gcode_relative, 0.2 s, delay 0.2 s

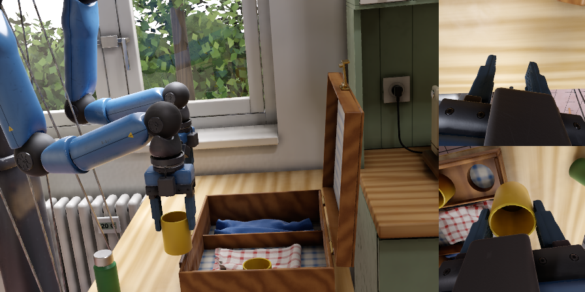R 465 -211 178, -1 0 -100, -98 -21 1, 59. L 317 205 139, 1 0 -100, -3 -100 0, 44. Base. Camera 943 -1198 659, -33 90 -28, 94 32 -10

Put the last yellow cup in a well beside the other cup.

T1 G91 G1 X25.5 Y-1.7 Z-5.7 A0.0 B0.0 C0.0 S54.4
